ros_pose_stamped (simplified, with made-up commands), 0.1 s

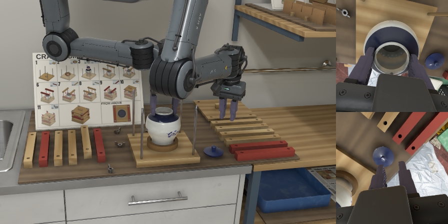R 289 -261 160, 10 0 -99, 0 -100 0, 26. L 205 -61 164, 8 7 -99, 64 -76 0, 63. Base. Camera -933 -631 680, 83 40 -38, 45 -89 4
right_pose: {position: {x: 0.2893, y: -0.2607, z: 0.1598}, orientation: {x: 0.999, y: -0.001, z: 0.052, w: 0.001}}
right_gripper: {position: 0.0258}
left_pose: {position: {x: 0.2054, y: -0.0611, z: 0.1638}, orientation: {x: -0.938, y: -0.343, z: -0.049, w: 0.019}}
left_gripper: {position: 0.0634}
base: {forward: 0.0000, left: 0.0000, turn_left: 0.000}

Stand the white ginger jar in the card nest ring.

right_pose: {position: {x: 0.2893, y: -0.2606, z: 0.1598}, orientation: {x: 0.999, y: -0.001, z: 0.052, w: 0.001}}
left_pose: {position: {x: 0.2054, y: -0.0611, z: 0.1608}, orientation: {x: -0.938, y: -0.343, z: -0.049, w: 0.019}}
left_gripper: {position: 0.0534}
base: {forward: -0.0002, left: 0.0001, turn_left: 0.000}
